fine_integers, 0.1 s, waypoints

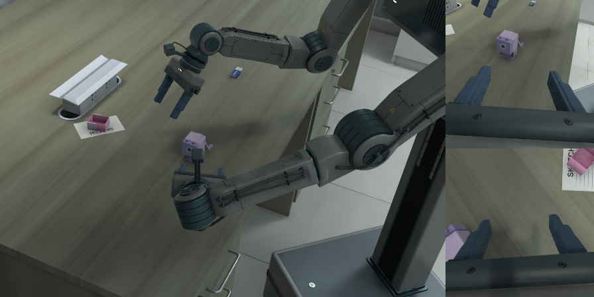R 625 -302 114, 52 12 -85, 23 -97 0, 74. L 643 14 146, -40 -85 -34, -90 43 0, 74. Camera 1055 957 1013, -35 -71 -61, -93 37 10
62539,-30212,11374,-29437,-3467,-8432,7402,64324,1436,14623,10715,-16817,7442,7365

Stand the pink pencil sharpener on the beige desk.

58263,-27431,12374,-28075,-7315,-7833,7402,64360,1423,14576,10782,-16770,7559,7364
